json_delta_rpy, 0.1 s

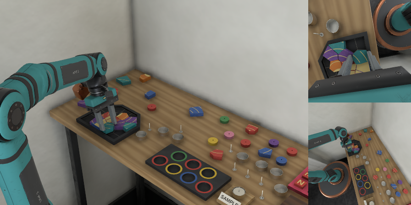R 451 133 41, -1 -24 -97, -100 4 0, 45. Camera -423 -929 992, 61 58 -54, 67 -74 -3

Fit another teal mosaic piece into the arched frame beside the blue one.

{"arm": {"position": {"x": -0.1, "y": 0.1, "z": -0.3}, "grip": 0.50}}
